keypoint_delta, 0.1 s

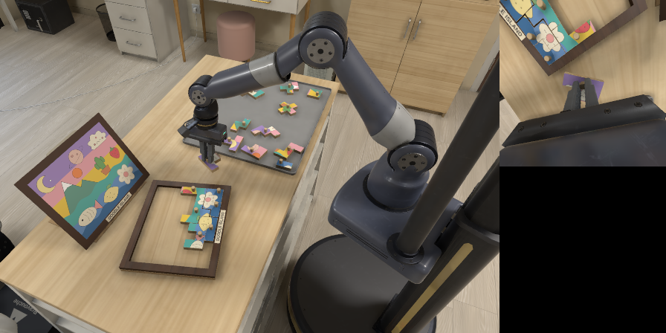R -130 757 759, -4 99 -13, -93 1 37, 11. Base. Camera 1645, 0 72 69, 100 0 0

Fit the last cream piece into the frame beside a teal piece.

R449501464478500504503500506 B500500500
